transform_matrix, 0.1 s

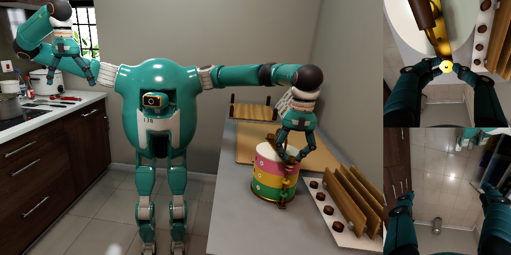R 289 -301 356, 0 0 -100, 0 100 0, 126, tips 0 -75 146, 12 74 147, -12 74 147. L 568 425 191, 0 0 -100, 34 94 0, 18, tips 0 18 145, 12 -18 146, -12 -16 146. Base. Camera 1173 67 519, -93 8 -36, 7 100 3
right matrix: -1.000 0.001 -0.003 0.289 0.001 1.000 -0.003 -0.301 0.003 -0.003 -1.000 0.356; gripper: 0.126; thumb: 0.000 -0.075 0.146; index: 0.012 0.074 0.147; middle: -0.012 0.074 0.147
left matrix: -0.940 0.342 0.000 0.568 0.342 0.940 0.003 0.425 0.001 0.003 -1.000 0.191; gripper: 0.018; thumb: 0.000 0.018 0.145; index: 0.012 -0.018 0.146; middle: -0.012 -0.016 0.146
base: 0.000 0.000 0.000

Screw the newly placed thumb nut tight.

right matrix: -1.000 0.001 -0.002 0.288 0.001 1.000 -0.003 -0.301 0.002 -0.003 -1.000 0.356
left matrix: -0.716 0.699 0.001 0.565 0.699 0.716 0.007 0.425 0.004 0.005 -1.000 0.191; gripper: 0.003; thumb: 0.000 0.004 0.139; index: 0.012 -0.006 0.142; middle: -0.012 -0.007 0.142
